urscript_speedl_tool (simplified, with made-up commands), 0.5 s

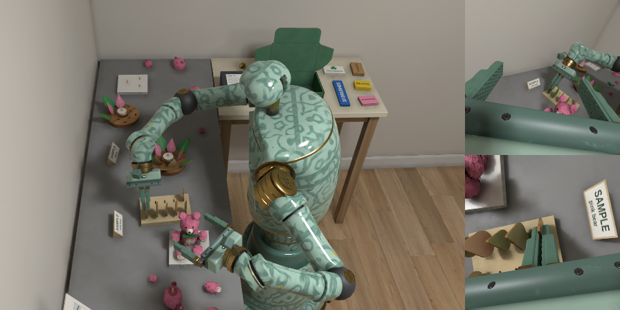R -200 1298 1092, 11 84 -53, -98 1 -18, 2. L -31 1071 821, -79 8 61, 61 -6 79, 110. Base. Camera 1363, 5 69 72, 100 -7 0

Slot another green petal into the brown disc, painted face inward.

right: speedl(in_tool([0.016, 0.000, -0.123, -0.04, 0.00, 0.10]), a=5)
right: rq_move(255)
left: speedl(in_tool([0.000, 0.000, 0.000, 0.00, 0.00, 0.00]), a=5)
left: rq_move(0)
set_base([0.000, 0.000, 0.000])
